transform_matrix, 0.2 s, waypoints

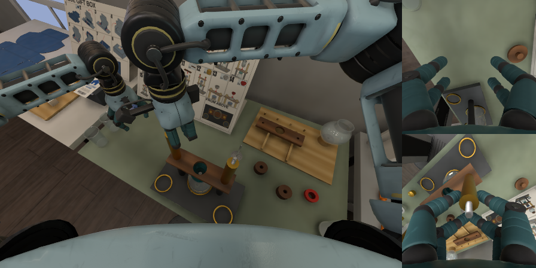R 318 54 1020, 0 0 -100, 89 45 0, 19, tips 19 -17 130, 19 18 131, -19 6 126, -19 -5 127. L 464 240 891, 0 0 -100, 71 -71 0, 62, tips 19 39 131, 19 -39 131, -19 -39 131, -19 39 131. Base. Head 0 58. Camera 123 2 1335, 53 0 -85, 0 -100 0
right matrix: -0.448 0.894 -0.003 0.318 0.894 0.448 -0.004 0.054 -0.002 -0.004 -1.000 1.020; gripper: 0.019; thumb: 0.019 -0.017 0.130; index: 0.019 0.018 0.131; middle: -0.019 0.006 0.126; ring: -0.019 -0.005 0.127
left matrix: 0.706 0.708 0.002 0.464 0.708 -0.706 -0.004 0.240 -0.002 0.004 -1.000 0.891; gripper: 0.062; thumb: 0.019 0.039 0.131; index: 0.019 -0.039 0.131; middle: -0.019 -0.039 0.131; ring: -0.019 0.039 0.131
base: 0.000 0.000 0.000
head: 0.001 1.012

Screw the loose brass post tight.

right matrix: 0.180 0.984 -0.006 0.306 0.984 -0.180 -0.003 0.052 -0.004 -0.005 -1.000 1.021; gripper: 0.003; thumb: 0.019 0.011 0.115; index: 0.019 -0.023 0.103; middle: -0.019 -0.022 0.106; ring: -0.019 0.023 0.106
left matrix: 0.706 0.708 0.002 0.463 0.708 -0.706 -0.003 0.240 -0.001 0.003 -1.000 0.891; index: 0.019 -0.040 0.131
head: -0.001 1.010
